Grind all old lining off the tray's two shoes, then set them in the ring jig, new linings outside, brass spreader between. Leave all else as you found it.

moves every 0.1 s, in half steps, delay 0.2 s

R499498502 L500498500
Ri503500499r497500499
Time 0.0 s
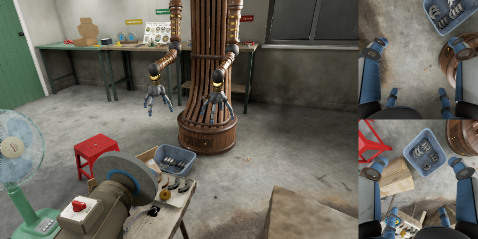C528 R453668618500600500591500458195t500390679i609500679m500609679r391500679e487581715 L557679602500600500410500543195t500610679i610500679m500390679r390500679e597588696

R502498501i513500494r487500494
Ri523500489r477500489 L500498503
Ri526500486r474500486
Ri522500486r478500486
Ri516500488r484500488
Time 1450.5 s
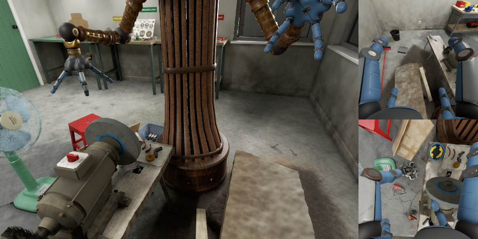C530 R369590497500600500551500414119t500430679i646500658m500569679r354500658e408534591 L592516412454550426425434502195t500610679i610500679m500390679r390500679e642549541

hold
hold
hold
hold
hold
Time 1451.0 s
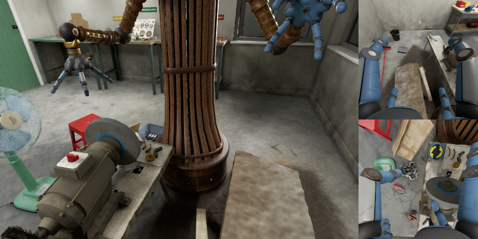C530 R369590497500600500551500414119t500430679i646500658m500569679r354500658e408534591 L592516412454550426425434502195t500610679i610500679m500390679r390500679e642549541

hold
hold
hold
hold
hold
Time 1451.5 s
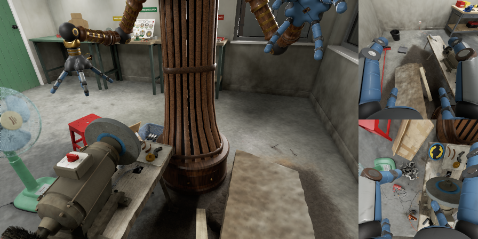C530 R369590497500600500551500414119t500430679i646500658m500569679r354500658e408534591 L592516412454550426425434502195t500610679i610500679m500390679r390500679e642549541

R495494459500514500500e459486477
R486488423500530500500e435490444
R481486407501536498500e426486429
R481486407500536500500e440492425
R481484409499534502500e443486427
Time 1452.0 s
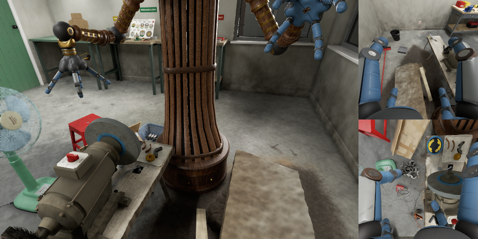C530 R366588484501600501535500406119t500430679i646500658m500569679r354500658e397532581 L592516412454550426425434502195t500610679i610500679m500390679r390500679e642549541

R485486418499532502500e447482435
R491490448499520502500e468486463
R498498480
R501500498
hold
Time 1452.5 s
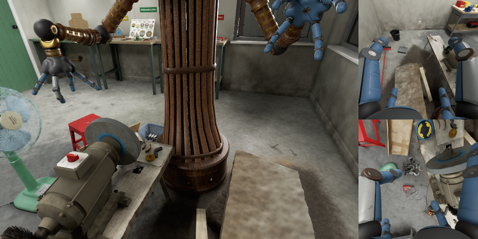C530 R362585467501600501513501401119t500430679i646500658m500569679r354500658e386529566 L592516412454550426425434502195t500610679i610500679m500390679r390500679e642549541

hold
hold
L503504497
hold
hold
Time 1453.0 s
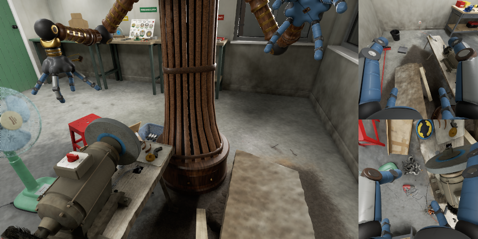C530 R362585467500600500513500401119t500430679i646500658m500569679r354500658e386530567 L592516412454550426425434502195t500610679i610500679m500390679r390500679e642549541

hold
hold
hold
hold
hold
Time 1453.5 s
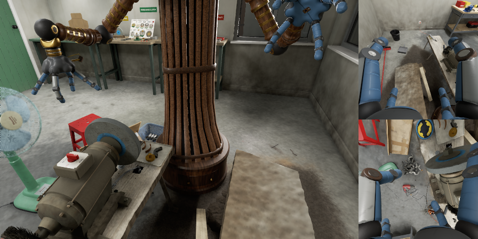C530 R362585468500600500513500401119t500430679i646500658m500569679r354500658e386530567 L592516412454550426425434502195t500610679i610500679m500390679r390500679e642549541

hold
hold
hold
hold
hold
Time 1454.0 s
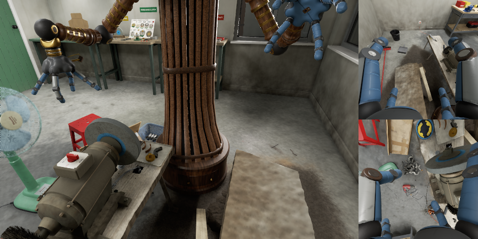C530 R362585468500600500513500401119t500430679i646500658m500569679r354500658e386530567 L592516412454550426425434502195t500610679i610500679m500390679r390500679e642549541

hold
hold
hold
hold
hold
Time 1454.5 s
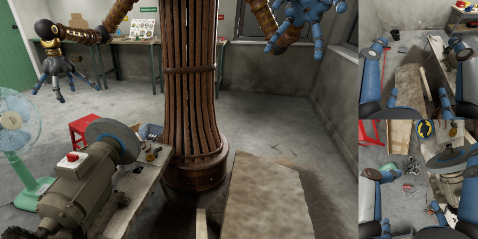C530 R362585468500600500513500401119t500430679i646500658m500569679r354500658e386530567 L592516412454550426425434502195t500610679i610500679m500390679r390500679e642549541

hold
hold
hold
hold
hold
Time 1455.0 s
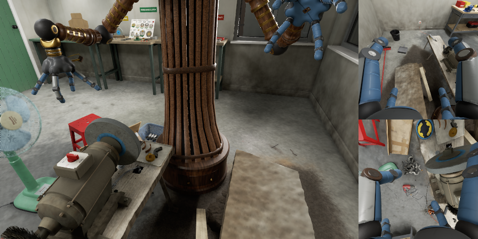C530 R362585468500600500513500401119t500430679i646500658m500569679r354500658e386530567 L592516412454550426425434502195t500610679i610500679m500390679r390500679e642549541

hold
hold
hold
hold
hold
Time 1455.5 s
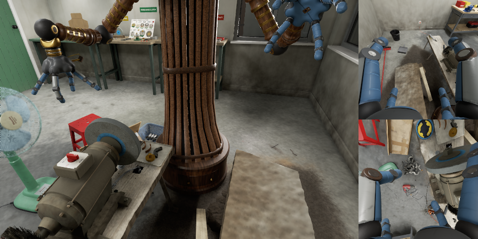C530 R362585468500600500513500401119t500430679i646500658m500569679r354500658e386530567 L592516412454550426425434502195t500610679i610500679m500390679r390500679e642549541

hold
hold
hold
hold
hold
